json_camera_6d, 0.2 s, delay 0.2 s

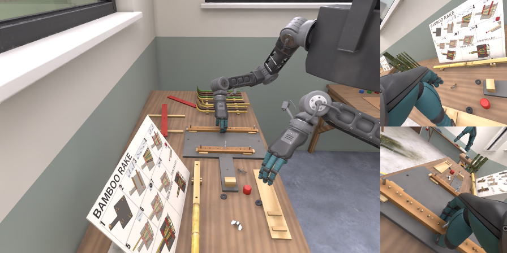R 164 9 1171, 0 85 52, 0 52 -85, 34, tips 16 23 124, 23 71 125, 6 71 125, -11 43 56. L 262 130 708, 0 84 54, 79 -33 52, 96, tips 15 12 123, 21 -106 124, 4 -106 125, -13 -107 122. Base. Camera 650, 0 -84 -54
{"right": {"position": [0.164, 0.009, 1.171], "rotation": [1.000, 0.002, 0.004, 0.002, 0.524, -0.852], "gripper": 0.034, "thumb": [0.016, 0.023, 0.124], "index": [0.023, 0.071, 0.125], "middle": [0.006, 0.071, 0.125], "ring": [-0.011, 0.043, 0.056]}, "left": {"position": [0.262, 0.130, 0.708], "rotation": [-0.619, -0.419, 0.664, 0.785, -0.333, 0.522], "gripper": 0.096, "thumb": [0.015, 0.012, 0.123], "index": [0.021, -0.106, 0.124], "middle": [0.004, -0.106, 0.125], "ring": [-0.013, -0.107, 0.122]}, "base": [0.000, 0.000, 0.000]}

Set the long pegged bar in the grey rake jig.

{"right": {"position": [0.164, 0.009, 1.171], "rotation": [1.000, 0.002, 0.004, 0.002, 0.523, -0.852], "gripper": 0.043, "thumb": [0.015, 0.018, 0.124], "index": [0.024, 0.075, 0.125], "middle": [0.006, 0.076, 0.126], "ring": [-0.010, 0.040, 0.065]}, "left": {"position": [0.261, 0.130, 0.708], "rotation": [-0.619, -0.419, 0.664, 0.785, -0.333, 0.522], "gripper": 0.096, "thumb": [0.015, 0.012, 0.123], "index": [0.021, -0.106, 0.124], "middle": [0.004, -0.106, 0.125], "ring": [-0.013, -0.107, 0.122]}, "base": [0.000, 0.000, 0.000]}
